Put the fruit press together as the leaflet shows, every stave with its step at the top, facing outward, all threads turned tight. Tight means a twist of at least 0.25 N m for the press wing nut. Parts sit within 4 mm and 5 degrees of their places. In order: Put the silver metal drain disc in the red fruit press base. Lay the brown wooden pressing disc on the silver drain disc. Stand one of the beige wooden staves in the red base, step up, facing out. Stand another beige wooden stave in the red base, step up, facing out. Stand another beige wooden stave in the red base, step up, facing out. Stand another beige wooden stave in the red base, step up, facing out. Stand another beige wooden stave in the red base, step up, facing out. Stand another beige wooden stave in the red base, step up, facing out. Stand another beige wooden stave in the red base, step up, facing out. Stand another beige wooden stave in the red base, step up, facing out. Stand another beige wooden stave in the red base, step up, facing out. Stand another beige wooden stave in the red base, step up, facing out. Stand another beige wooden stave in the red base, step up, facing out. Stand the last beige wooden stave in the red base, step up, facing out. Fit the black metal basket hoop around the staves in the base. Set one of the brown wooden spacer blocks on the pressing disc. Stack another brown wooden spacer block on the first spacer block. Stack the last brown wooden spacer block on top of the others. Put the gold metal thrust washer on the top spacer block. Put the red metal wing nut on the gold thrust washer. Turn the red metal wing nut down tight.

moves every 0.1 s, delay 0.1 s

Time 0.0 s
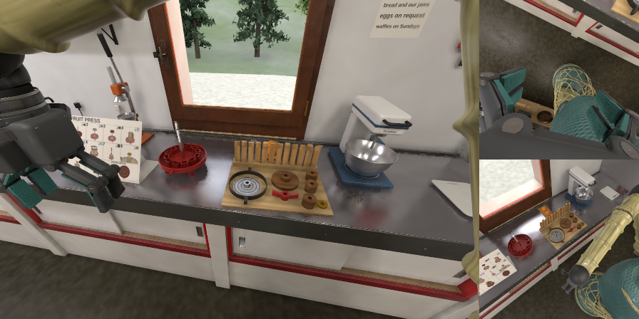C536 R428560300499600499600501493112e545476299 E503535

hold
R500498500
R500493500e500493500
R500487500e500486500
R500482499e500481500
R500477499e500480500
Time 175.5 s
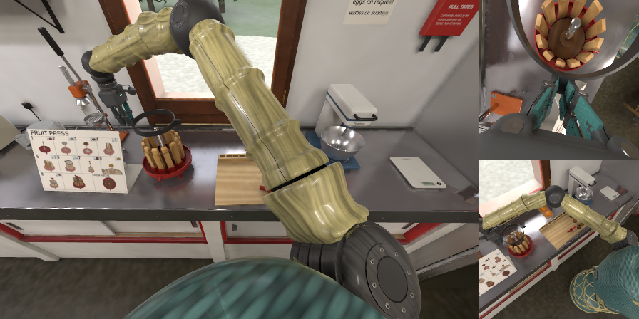C546 R371618421500600499497499400014e472526366 E460545

R500537501
R501530500
R501518500
R501508499
R501503499
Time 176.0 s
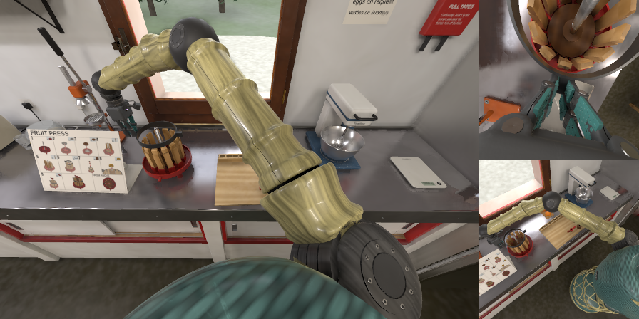C546 R371632421499600500497500400014e471533368 E460545

R501501499
R500501500
hold
hold
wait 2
R501503499500500498500
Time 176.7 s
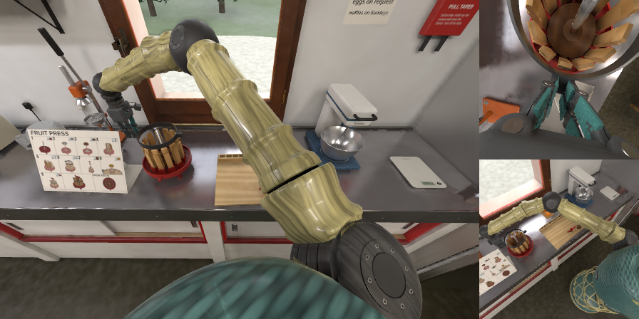C546 R371633422499600500497500400014e470533368 E460545

R501506499
R500508499
R500508499
R500508499
R500506500e498501498
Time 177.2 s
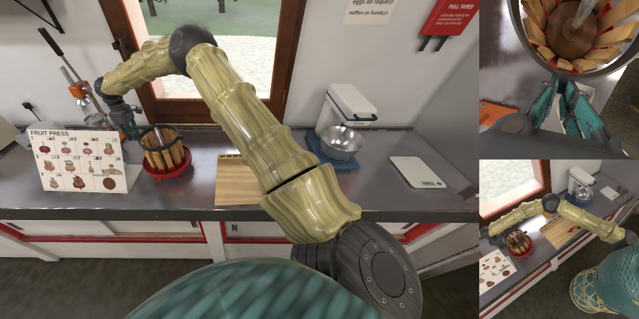C546 R371637421500600500497500400014e469536369 E460545

R500503500e498499497
hold
hold
hold
R500503499
R500506499
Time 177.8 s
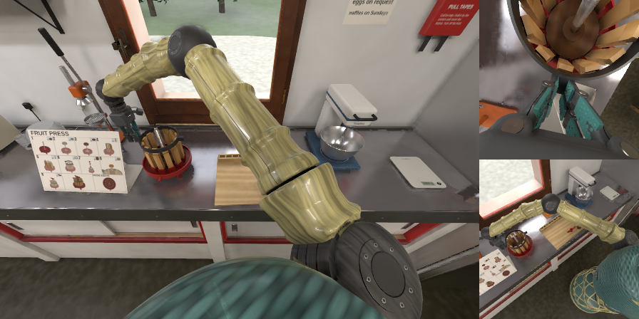C546 R371639421500600500497500400014e469536368 E460545

R500508500
R500507500
R500504499
hold
hold
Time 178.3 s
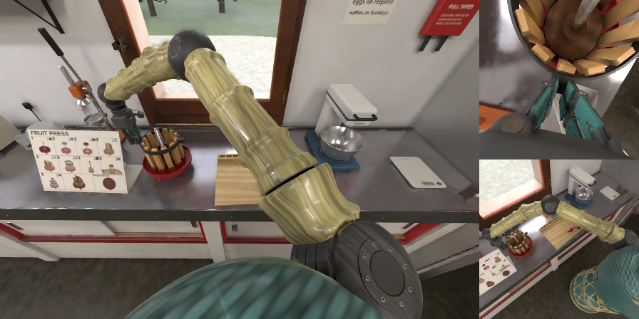C546 R371642421501600500497500400014e468538369 E460545

hold
hold
R501500500
R501500499501500500500
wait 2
R500500500
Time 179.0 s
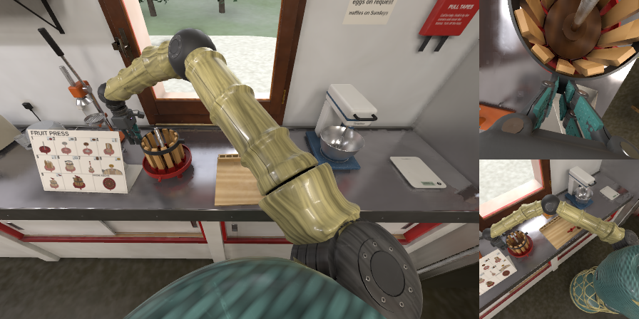C546 R371642421500600500497500400014e468538369 E460545

R500500500500500500510
R500500500500500500506
hold
hold
R500499499
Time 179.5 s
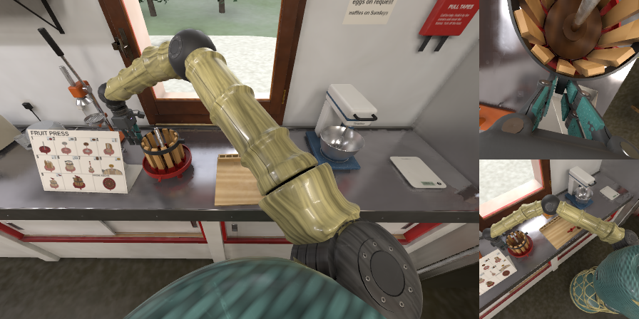C546 R371642421500600500497500400020e468538369 E460545

R500493500
R502485501
R506478503
R511472504
R516466504e519475499
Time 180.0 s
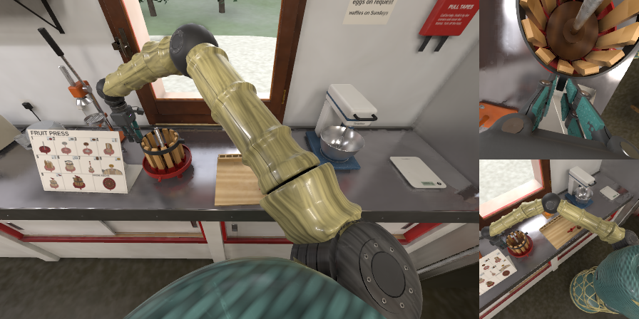C546 R372637422500600500497500400020e471534369 E460545

R521463504e522472499
R526464501500499499500e525472500
R532470498500497498540e529472500
R542485494499493496540e534475502
R553500491499489495540e538478504
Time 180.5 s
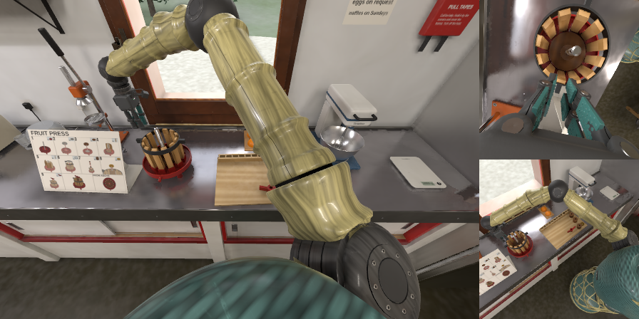C546 R385618423501600501500501400020e484519369 E460545

R558508490500487494540
R559509489501486493525
R558509489501487493500
R558509489501487493500
R558508489501487493500e536484498
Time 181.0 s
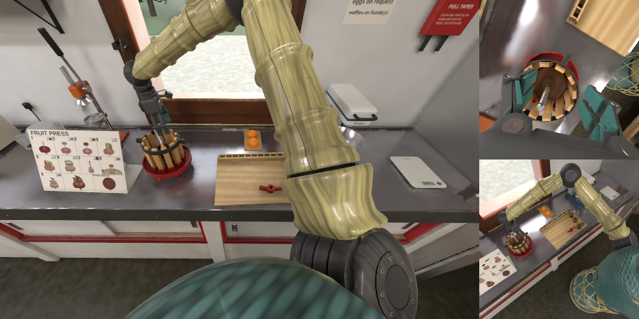C546 R419622416512599504526501403084e510506370 E460545

R559509489501487493500e535484496
R558509489501487494500e536486496
R558509489502487494500
R558509490503487494500
R558510490503487494500
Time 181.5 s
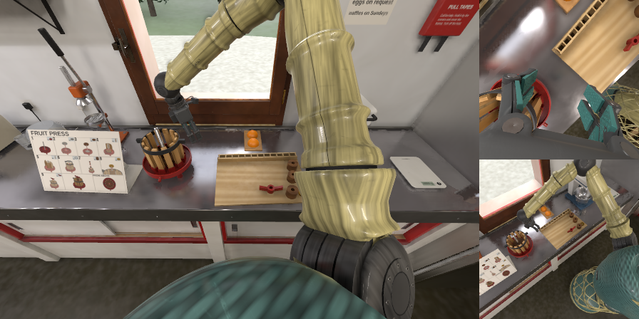C546 R451627410520597512549501413084e531499367 E460545

R557511489503487494500
R557512489503487494500e531490490
R557513490503487494500
R556515490504487495500
R556517490504487495500
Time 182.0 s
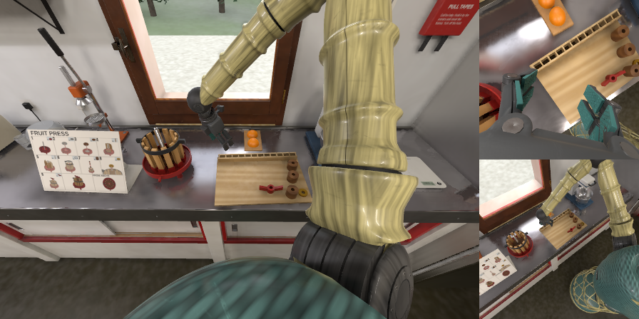C546 R483634404524594524570501428084e550494362 E460545

R556518490504487495500
R555518489504488496500
R555518489505488496500
R555518490505488496500
R555519490505488496500e538508494
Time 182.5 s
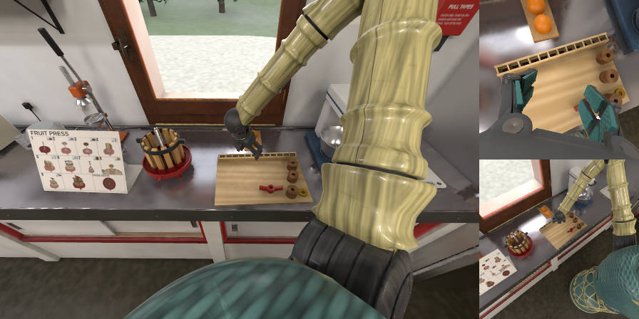C546 R513644398523590538585501447084e568494357 E460545

R555519490505487497500e544512493
R556519490506487497500e533507491
R555518490506488497500e511497492
R553517489505488497500e513500493
R552516489505488497500e518504494
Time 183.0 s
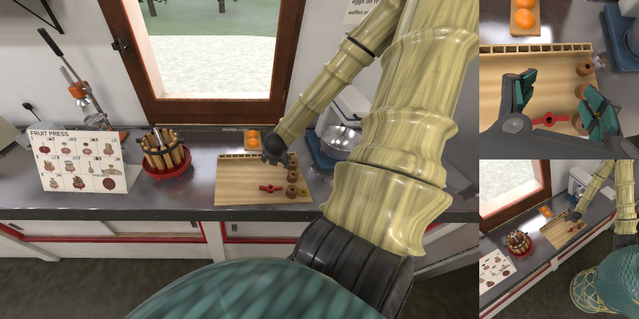C546 R543655393516584552595501470084e584497351 E460545

R550517489505489498500e512506499
R537517493504493499500e502508506
R520517497502496499500e497511512
R508515499501498499500e493512514
R502512499e491510514
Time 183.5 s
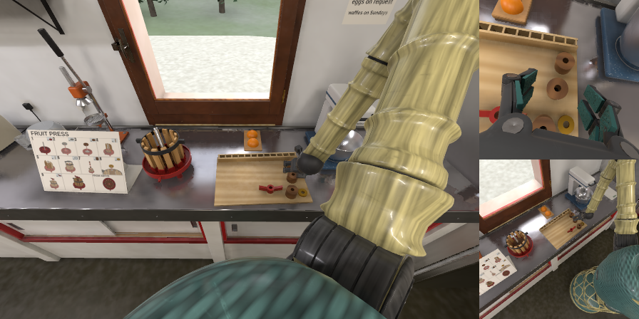C546 R563665389509580559599500485084e587502354 E460545

R500507498e490506511
R500504499e489502508
Re487500506
R499500500e488499505
Re492499503
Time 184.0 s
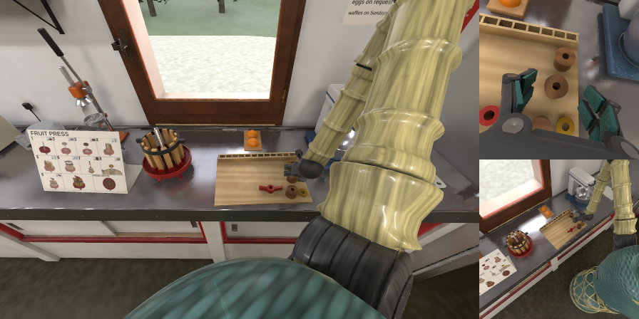C546 R563668389509580560599500485084e582504359 E460545

hold
hold
hold
hold
hold
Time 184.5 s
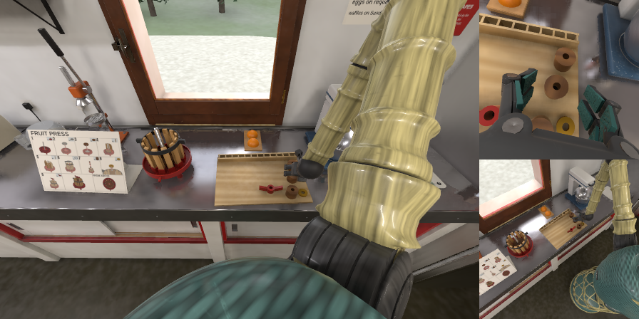C546 R563668389509580559599500485084e581503359 E460545

hold
R499499500
hold
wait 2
R500503507500500500488
R501507514
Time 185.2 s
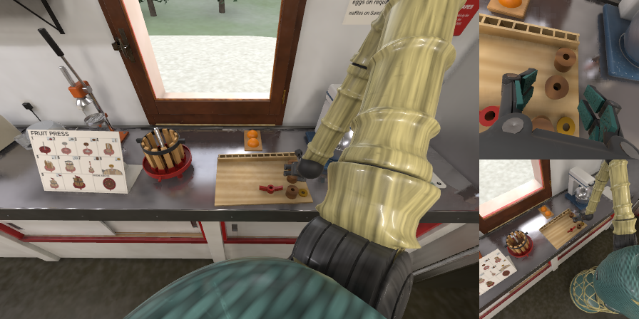C546 R563668389509580559599500485084e580504360 E460545

R501511516
R500514514
R500515509
R500514502
R500508500
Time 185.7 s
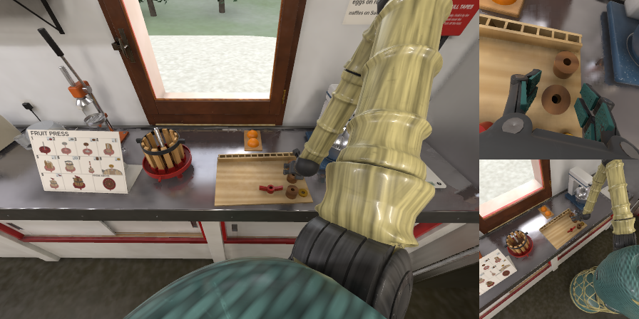C546 R564675396509580559599500485072e581511365 E460545

hold
R499499499
R499499499500500500460
R500499499500500500460
R500499499500500500460
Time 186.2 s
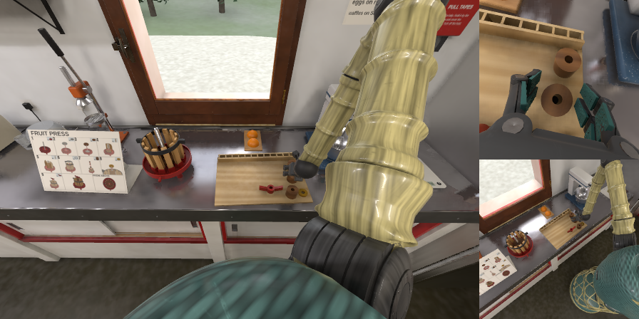C546 R564677396509580559599500485066e582512365 E460545

R499499500500500500460
R499499500500500500490
R500499499500500500490
R500500499500500500490
hold
hold
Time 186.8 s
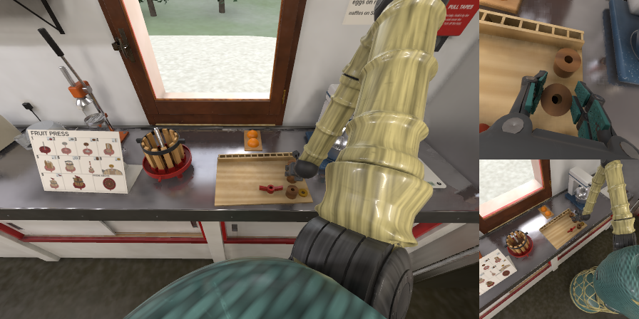C546 R564677396509580559599500485053e581512365 E460545

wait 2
R499491500
R499481500e496482488
R496472499
R489466500
R472469503
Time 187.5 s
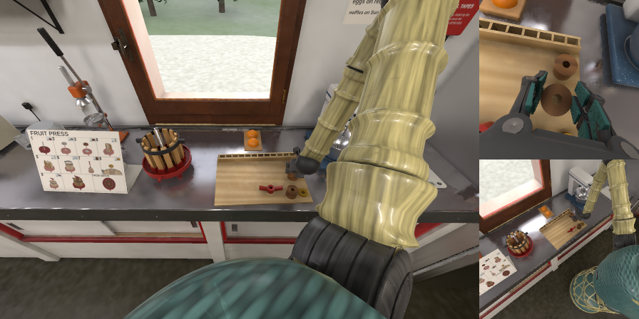C546 R562667396509580559599500485053e576500359 E460545

R457475506
R448479509
R445479509e447481496
R444479507e447481493
R444479507e445482489
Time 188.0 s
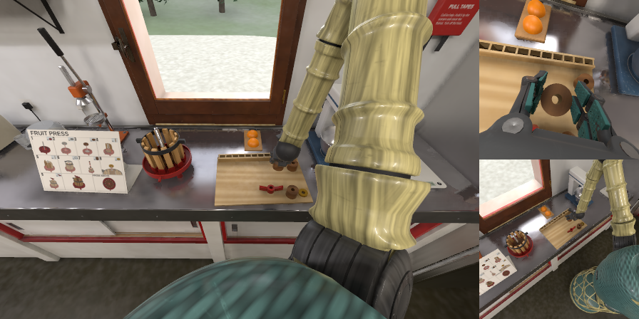C546 R537654400510580559599500484053e548488356 E460545

R445479508
R444479509
R444479508
R445479508
R445478508501500500500
